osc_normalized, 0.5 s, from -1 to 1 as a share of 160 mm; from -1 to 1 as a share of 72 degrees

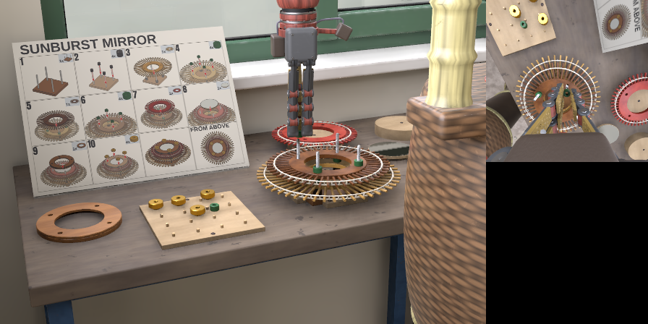R 489 182 120, 0 0 -100, 99 -17 0, 14. Camera -647 569 474, 92 -23 -33, -25 -97 -3

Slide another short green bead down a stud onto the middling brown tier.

[0.007, 0.006, -0.149, 0.000, 0.000, 0.000, 0.87]
